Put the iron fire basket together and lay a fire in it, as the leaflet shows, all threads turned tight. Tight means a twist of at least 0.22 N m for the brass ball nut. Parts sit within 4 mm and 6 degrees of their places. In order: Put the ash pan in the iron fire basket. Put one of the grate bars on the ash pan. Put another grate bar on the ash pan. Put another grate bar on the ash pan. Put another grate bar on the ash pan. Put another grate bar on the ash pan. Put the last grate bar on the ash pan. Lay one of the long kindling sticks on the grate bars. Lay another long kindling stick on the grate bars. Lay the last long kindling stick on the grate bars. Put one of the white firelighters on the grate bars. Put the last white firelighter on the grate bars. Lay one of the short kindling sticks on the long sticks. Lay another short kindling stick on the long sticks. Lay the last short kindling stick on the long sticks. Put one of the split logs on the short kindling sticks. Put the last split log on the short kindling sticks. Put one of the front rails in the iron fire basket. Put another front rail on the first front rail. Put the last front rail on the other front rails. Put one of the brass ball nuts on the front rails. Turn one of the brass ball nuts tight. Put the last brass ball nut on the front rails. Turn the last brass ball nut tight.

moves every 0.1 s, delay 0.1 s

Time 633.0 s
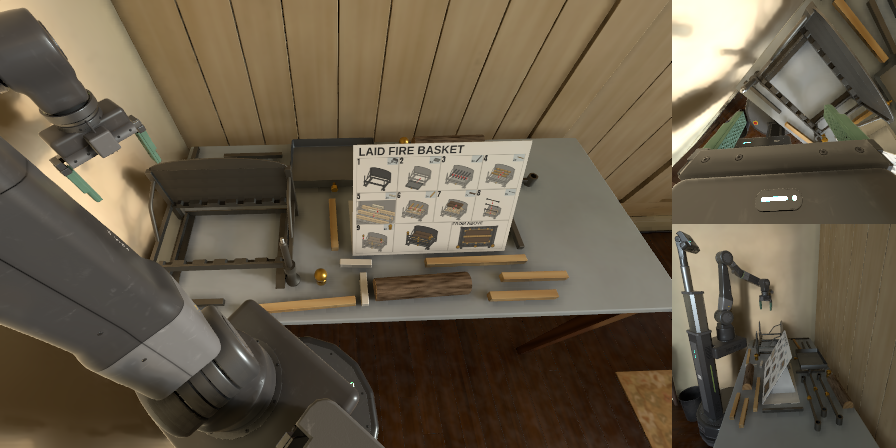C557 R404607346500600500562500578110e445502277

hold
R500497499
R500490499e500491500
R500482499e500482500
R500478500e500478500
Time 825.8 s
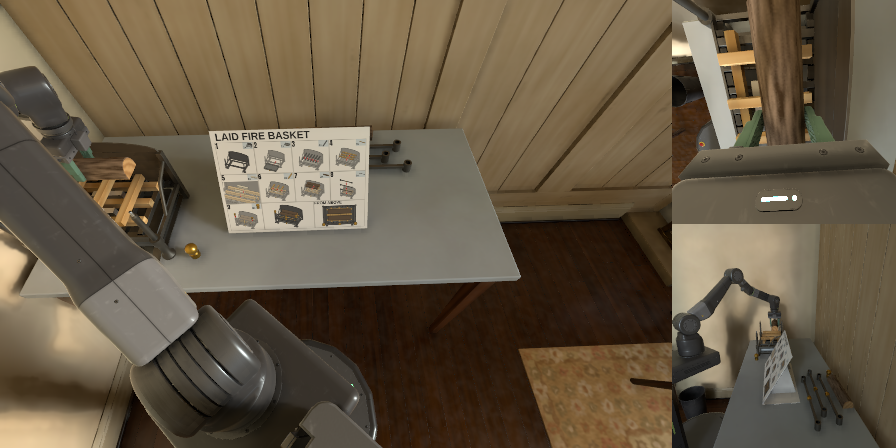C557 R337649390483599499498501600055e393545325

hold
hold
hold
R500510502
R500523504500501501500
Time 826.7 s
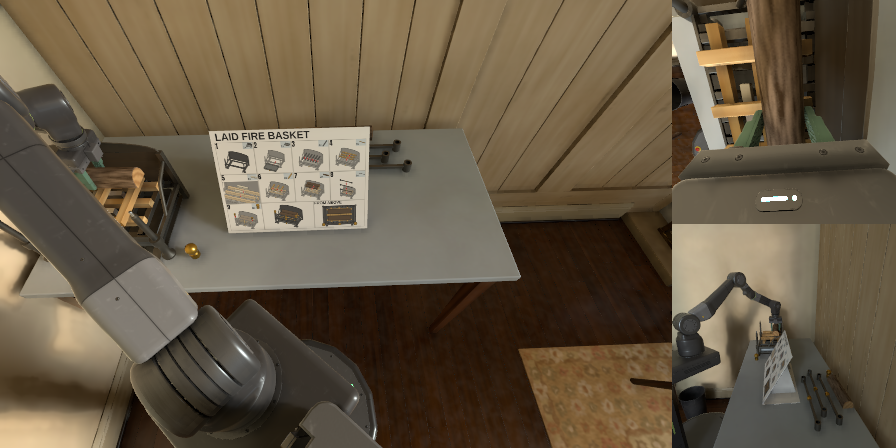C557 R337663392482598499498501600055e390553329

R500506498
hold
R500500499
hold
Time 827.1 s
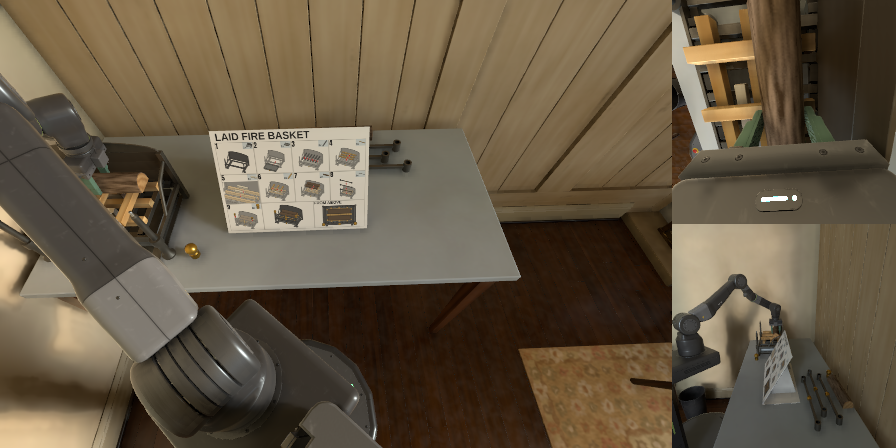C557 R336665392482598499498501600055e390554329

R500498499
hold
hold
hold
R501499499500500500510
R501499499500500500509
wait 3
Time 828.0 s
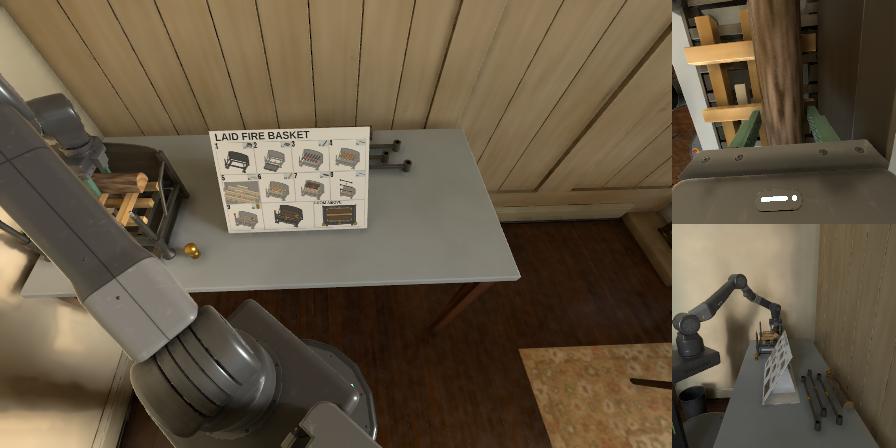C557 R336665392482598499498501600064e389553329

hold
R500488500
R500475499
R501460499
R501451499
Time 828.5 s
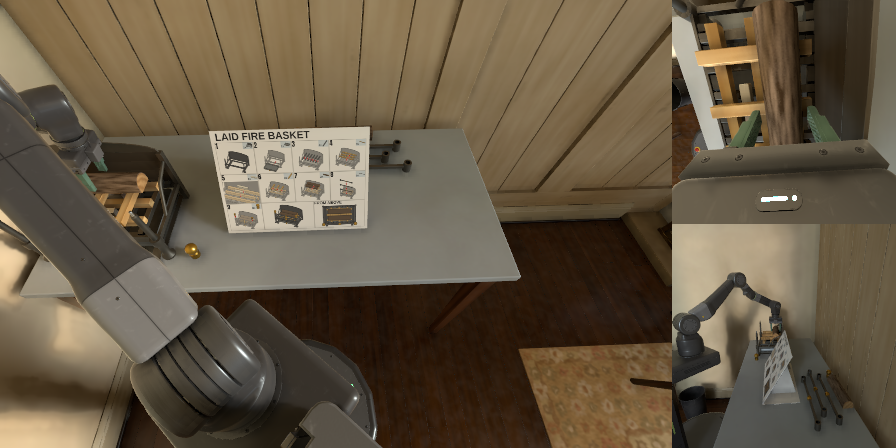C557 R336656392482598499498501600064e392549327

R500447499
R500449499
R500459499
R501472499
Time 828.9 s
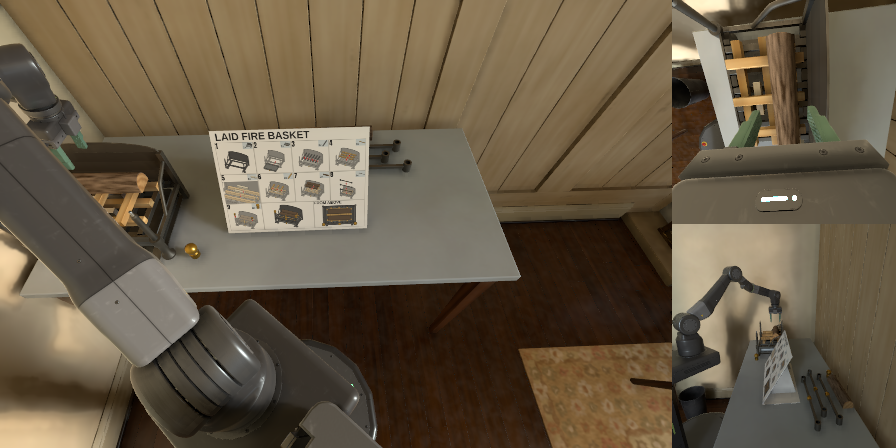C557 R336635392481598499498501600064e396540323

R501486499
hold
hold
hold
B500492500
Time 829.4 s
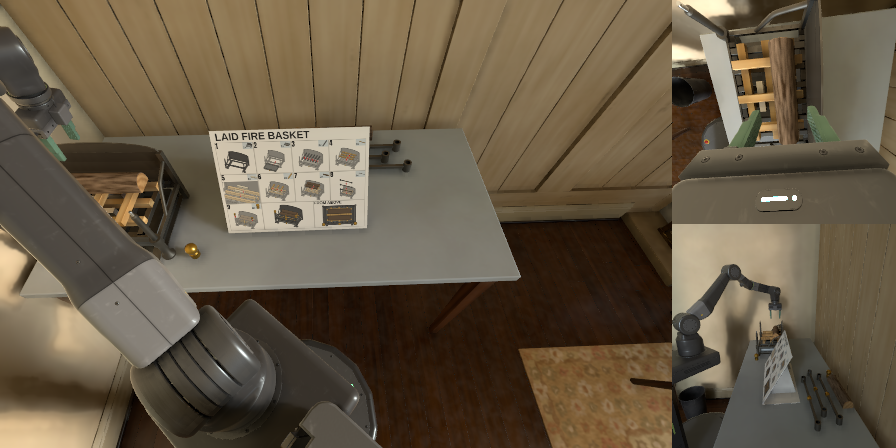C557 R336632392482598499498501600064e397539322

B500479500
B501464500
B501452499
B501444499
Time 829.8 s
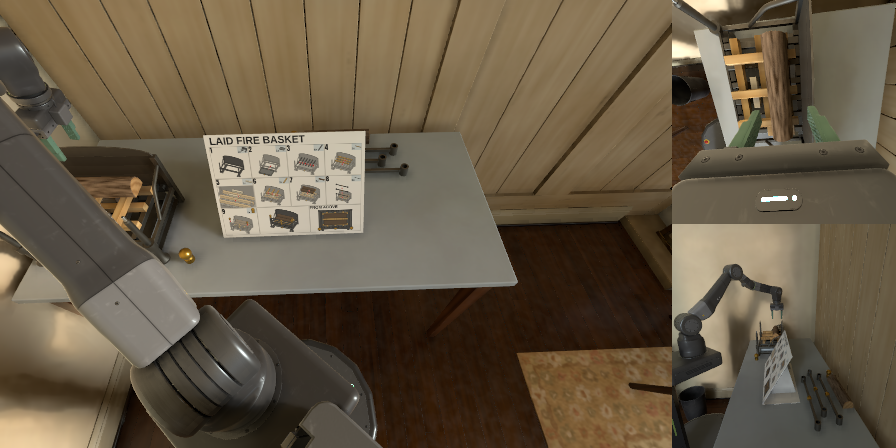C557 R337632392482598499498501600064e399539325

B501441500
B501442500
R500499499 B501446500
B501454500
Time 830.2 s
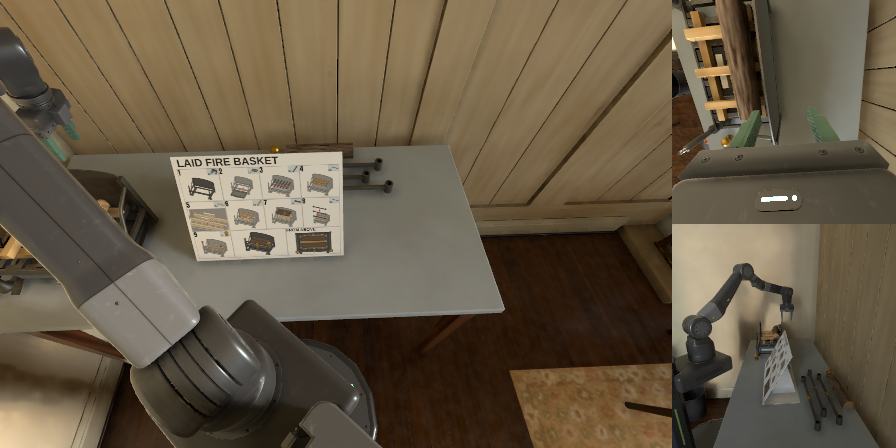C557 R336632392482598499498501600064e399539324

B500466500
B500480500
hold
hold
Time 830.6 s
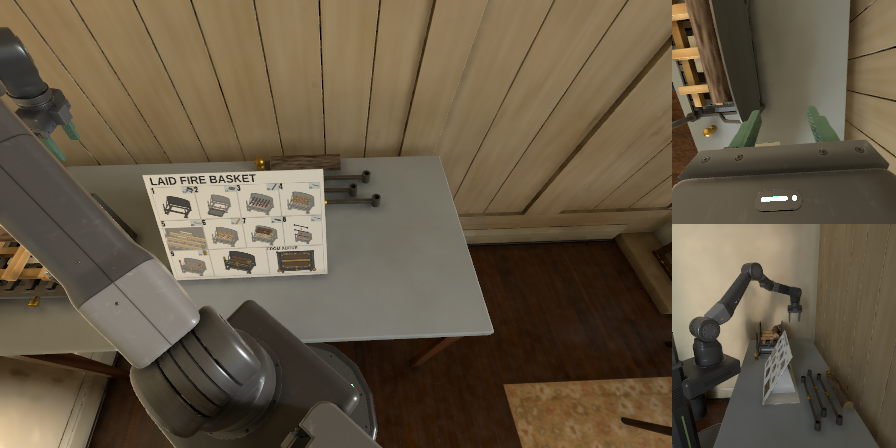C557 R336632391481598499498501600064e396539321

hold
hold
hold
hold
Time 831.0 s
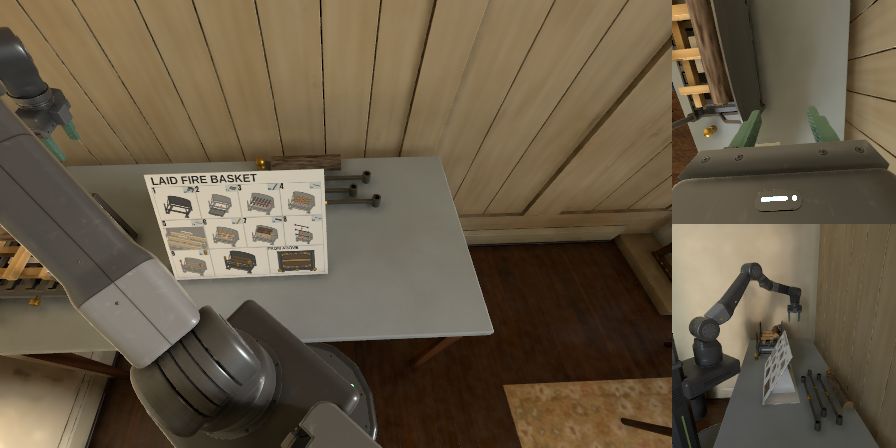C557 R336632392482598499498501600064e397539322

hold
R512503503500500500508
R526507508500500499500
R542511515
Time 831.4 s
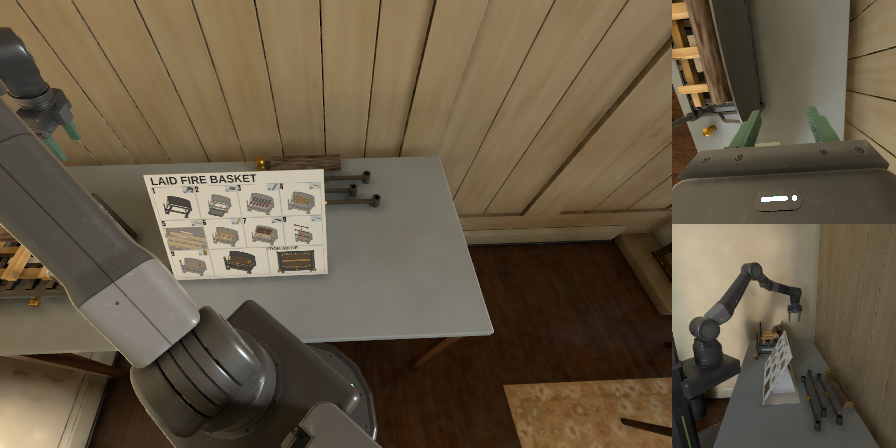C557 R340633393482598499498501600064e399538323

R553514519500500498500
R559516520500500497500
R560517520501499497500
R560517521
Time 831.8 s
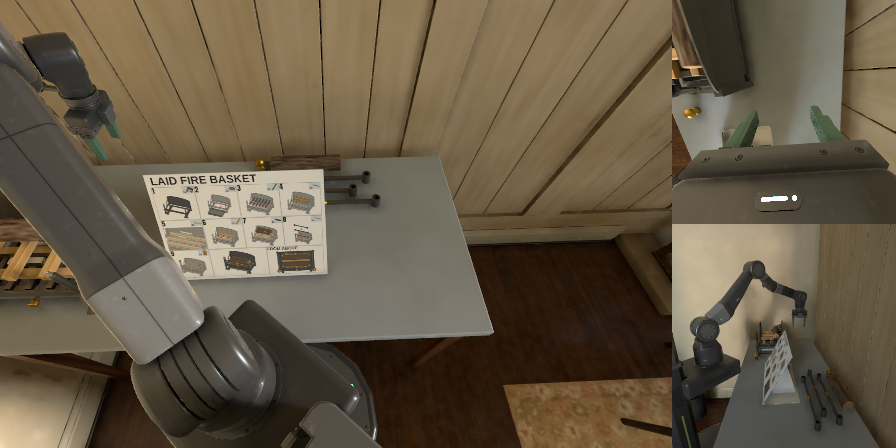C557 R362639401485599499498501600072e408537329

R560516521500500498500
R560516521500500497500
R560517520
R559517520501500498500
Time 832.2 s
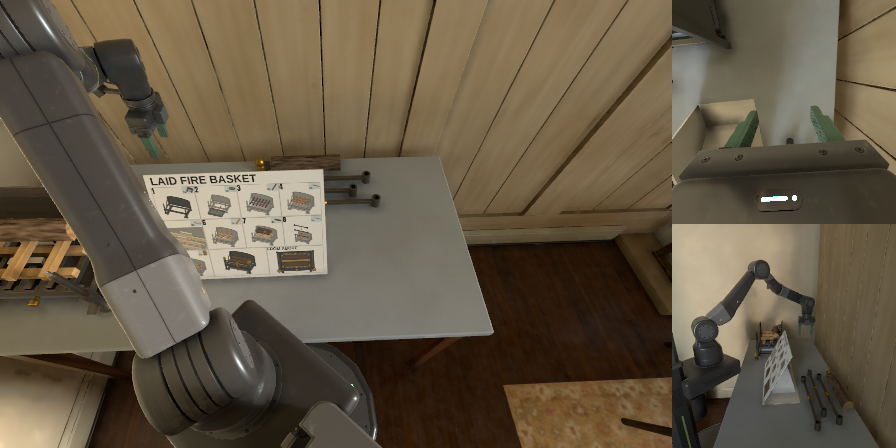C557 R388647411488599499497501600072e418538338

R559516520501500497500
R559516520500499497500
R560517521500499497500
R560517521501500497500
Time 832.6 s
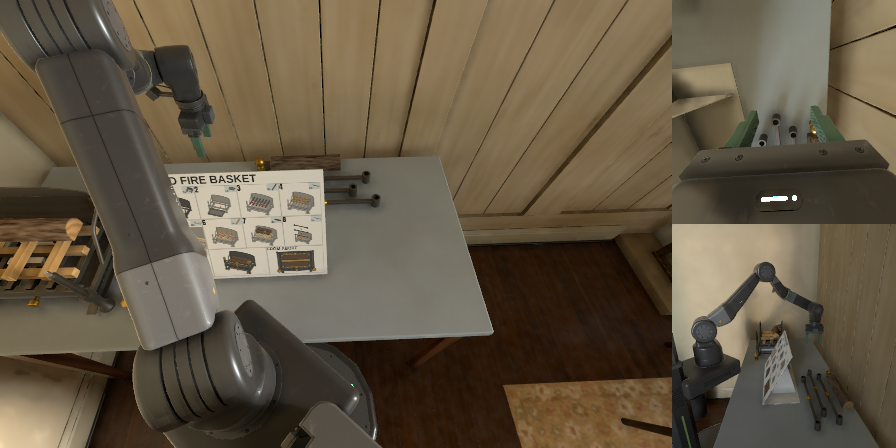C557 R413655420491600499496501600072e429543346

R559516520
R559516520501500498500
R560516521501500497500
R559517521500500497500
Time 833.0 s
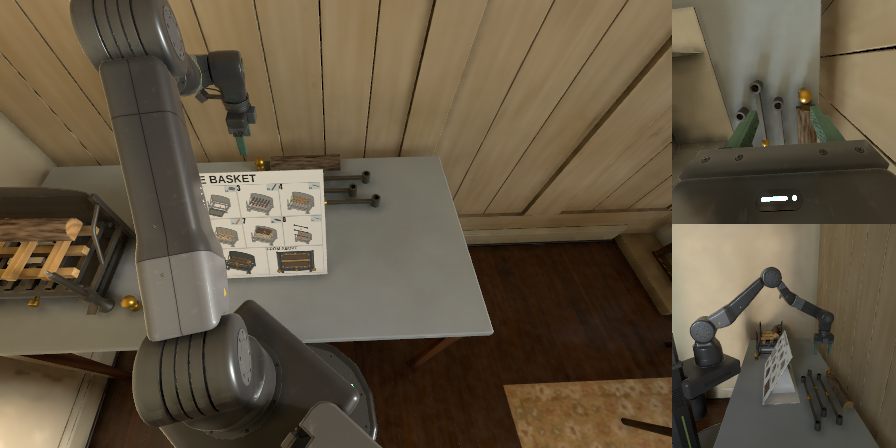C557 R439662429494600500496500600072e441551355

R559516520500499497500
R558516520501499497500
R553514518
R541511513501500498500
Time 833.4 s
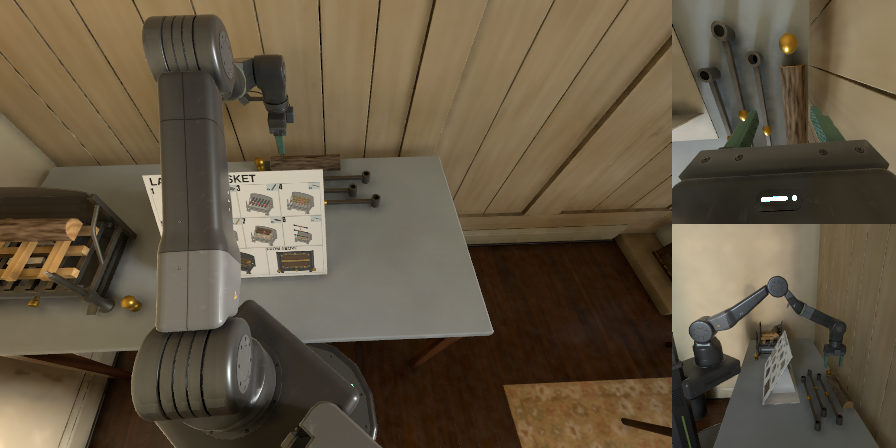C557 R464670439498600500495500600072e453562362

R528507509
R513503504
hold
hold
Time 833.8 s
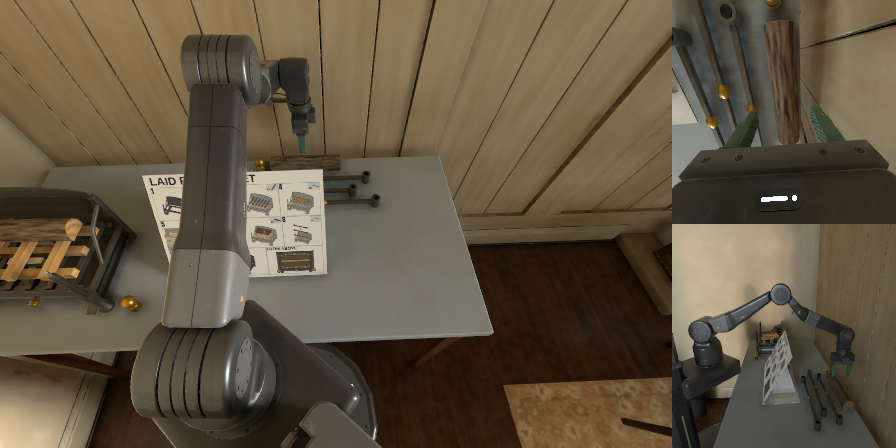C557 R474673442499600500495500600072e457566364

hold
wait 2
R499498498
hold
hold
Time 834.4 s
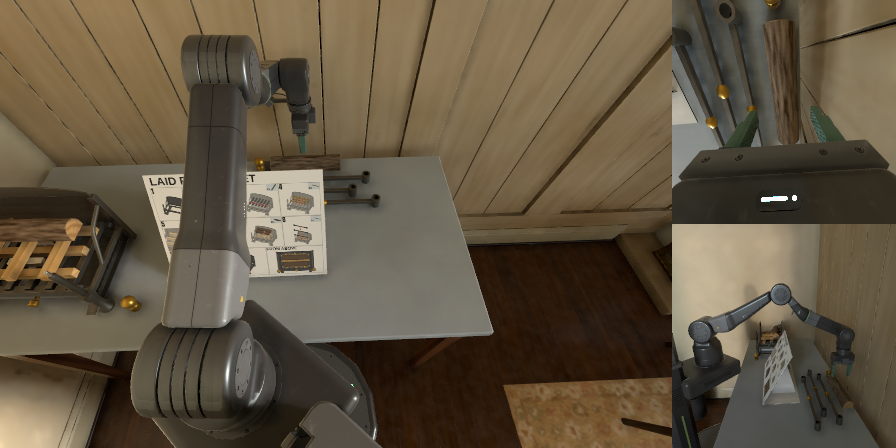C557 R474672442500600500495500600072e457566364

hold
R500513500
R500527501
R500537501
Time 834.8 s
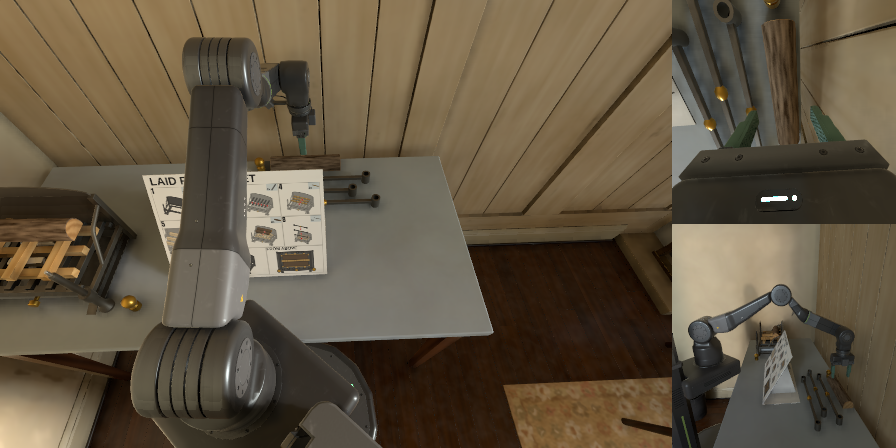C557 R474678443500600500495500600072e457570366

R499538500500500500500
R499534499
R500528499
R501523499
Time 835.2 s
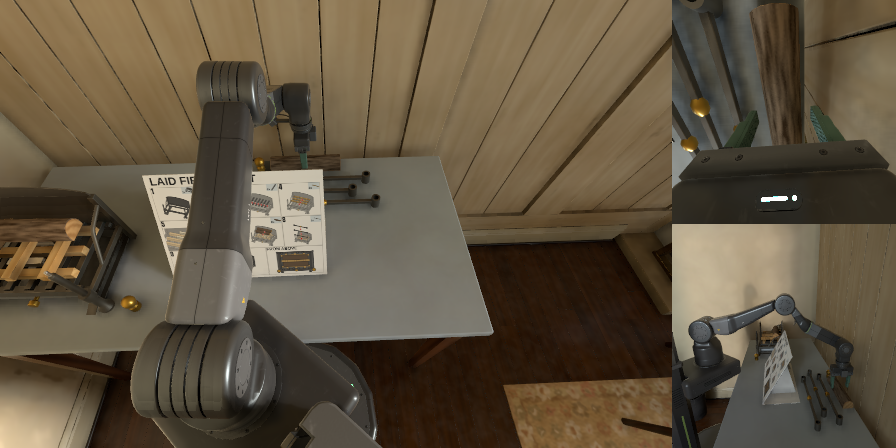C557 R473693443500600500495500600072e456581369

R501519499
R500511499
hold
hold
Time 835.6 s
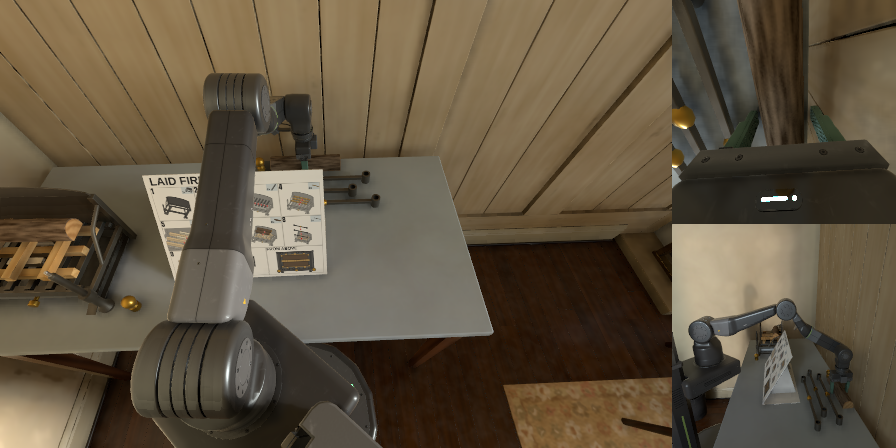C557 R473699443500600500495500600072e457585370

R500499499500500500460
R500499499500500500460
R500499499500500500460
hold
hold
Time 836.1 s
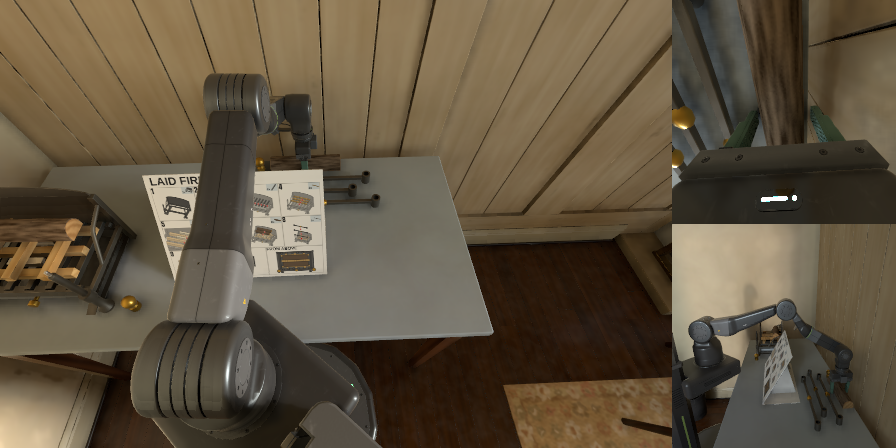C557 R473699443500600500495500600062e456585370

R500499499500500500460
R500499499500500500490
R500499499500500500490
R500499498500500500490
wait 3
R500499499
hold
hold
R500485499
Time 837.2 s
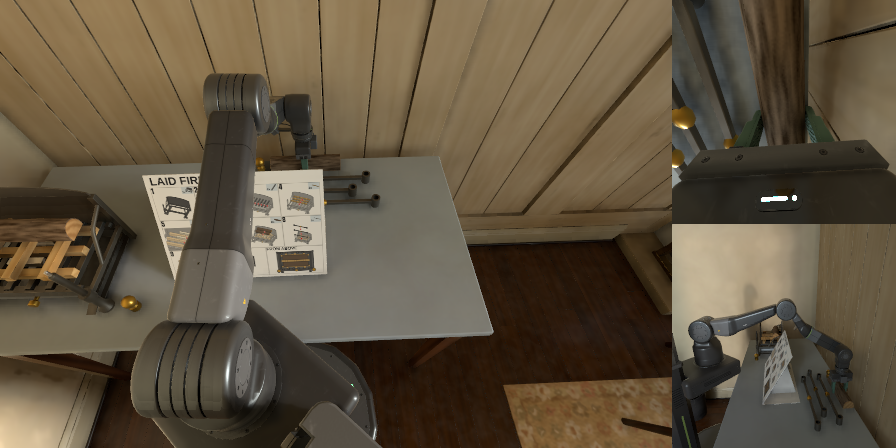C557 R473699443500600500495500600055e456585370

R498471498
R487457495
R474452489
R462451485
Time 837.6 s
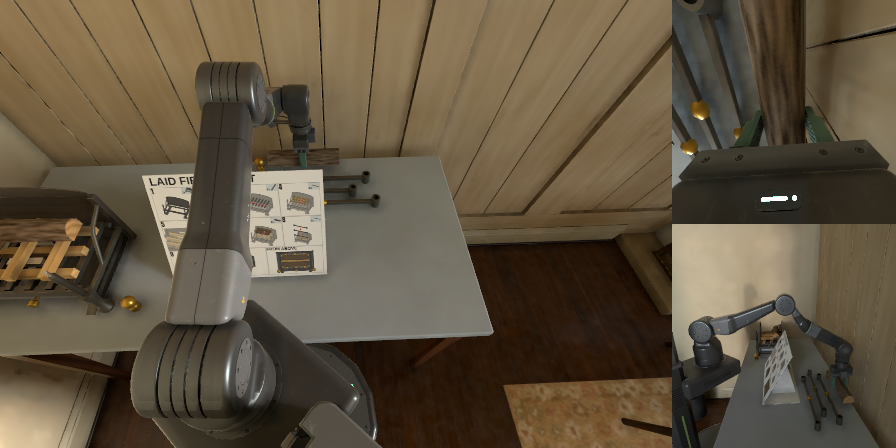C557 R469686441500600500495500600055e453572366

R456455482
R454457481
R453457482
R453457482
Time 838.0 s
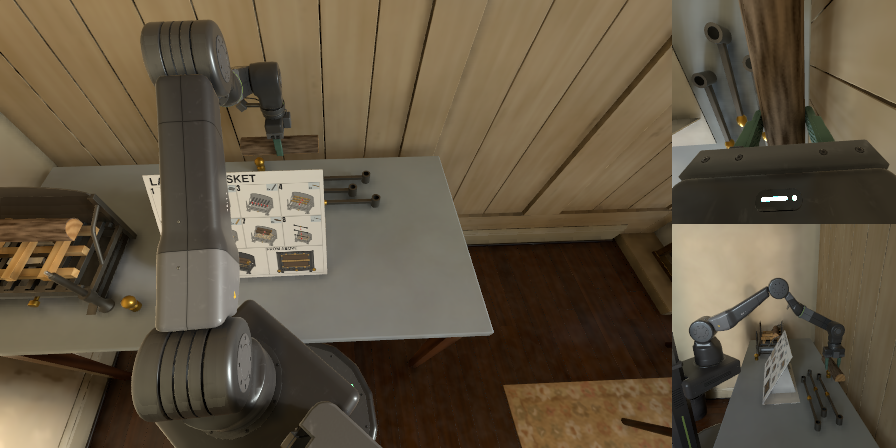C557 R451668434500600500495500600055e443554357

R453457481
R454457481
R454457481500501500500
R454458482
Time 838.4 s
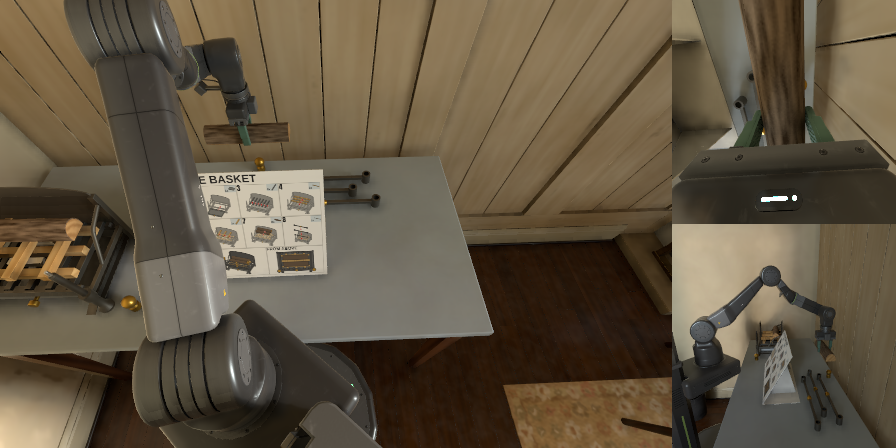C557 R431650427500600500496500600055e433542346

R453458482
R453458481
R453457481
R453457481
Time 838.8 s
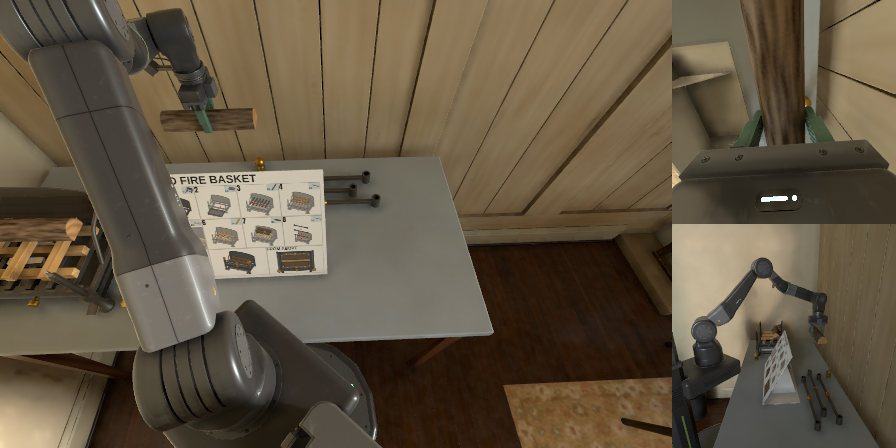C557 R411632419500600500496500600055e426533335

R453459480
R452464477
R450470473
R448479468
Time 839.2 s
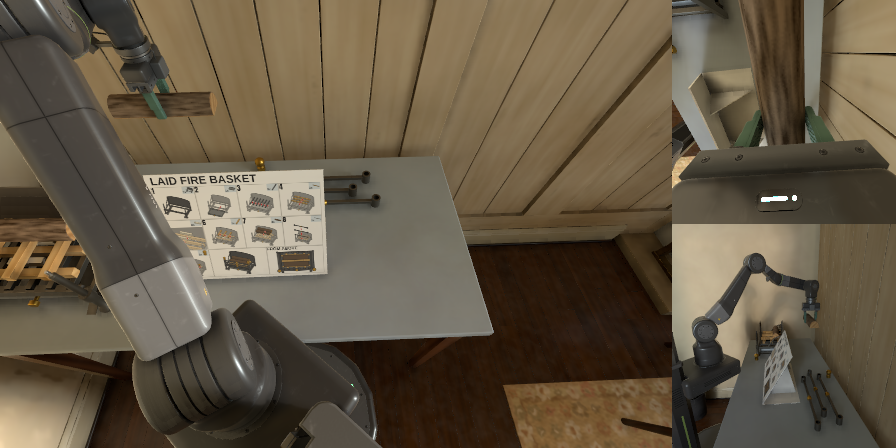C557 R390616411500600500496500600055e418529326

R448488464500501500500
R450499460
R452508458
R455516457
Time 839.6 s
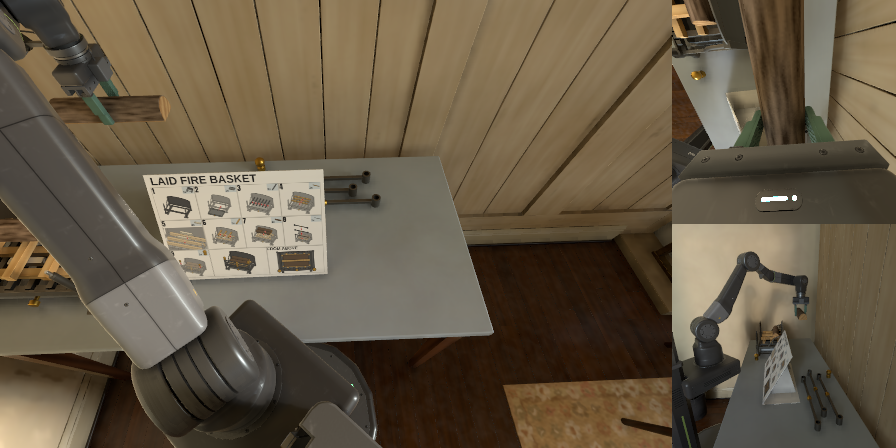C557 R368614395500600500497500600055e410527317

R457521457
R459523457
R460524457
R460524456
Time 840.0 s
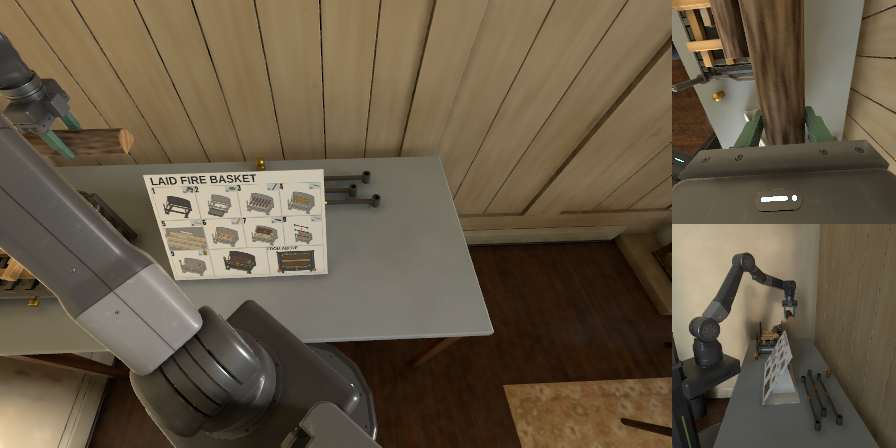C557 R349623377500600500497500600055e401528310

R459524456
R459524457
R459523457
R459523457500501501500
